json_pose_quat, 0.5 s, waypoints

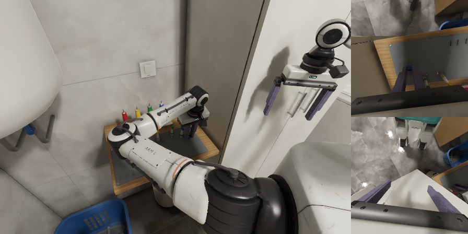R 441 7 270, 0 0 -100, 0 100 0, 128. L 474 353 51, 14 10 -98, -59 81 0, 20. Base. Camera -83 301 631, 75 16 -64, 21 -98 0
{"right": {"position": [0.441, 0.007, 0.270], "rotation": [0.000, 0.000, -1.000, 0.000], "gripper": 0.128}, "left": {"position": [0.474, 0.353, 0.051], "rotation": [0.085, -0.308, 0.947, 0.027], "gripper": 0.020}, "base": [0.000, 0.000, 0.000]}

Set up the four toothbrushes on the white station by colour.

{"right": {"position": [0.440, 0.007, 0.270]}, "left": {"position": [0.507, 0.431, 0.155], "rotation": [0.082, -0.308, 0.948, 0.027], "gripper": 0.012}}
